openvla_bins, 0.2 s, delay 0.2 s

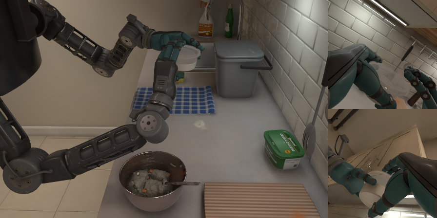R 36 -141 862, 46 -50 73, -12 -85 -51, 91, tips 15 -6 125, 21 100 125, 4 100 125, -12 100 122. L 60 -162 883, 36 71 -60, -93 35 -15, 88, tips 14 7 124, 21 -102 125, 3 -89 126, -12 -92 122. Camera 623, -3 -86 -50

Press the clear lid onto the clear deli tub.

129 127 130 128 128 128 240 128 128 128 128 128 128 128 128 128 128 128 128 128 128 128 128 128 128 194 128 128 128 128 128 128 128 128 128 128 128 128
